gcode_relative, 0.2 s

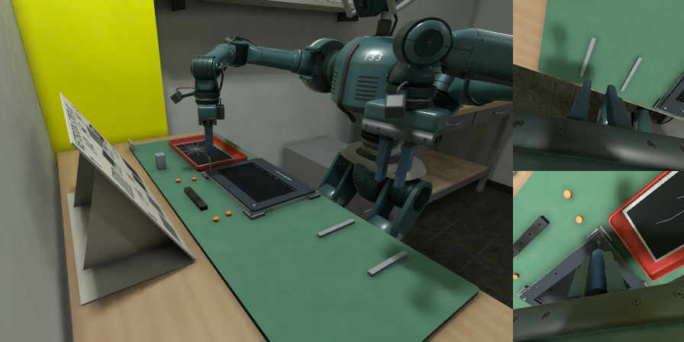R 523 -120 109, 0 0 -100, -36 -93 0, 17. L 374 360 182, 0 0 -100, 21 -98 0, 22. Base. Camera 793 647 392, -44 -80 -41, -88 48 2

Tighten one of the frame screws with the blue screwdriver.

T1 G91 G1 X0.1 Y0.6 Z-5.7 A0.0 B0.0 C-10.4 S0.3
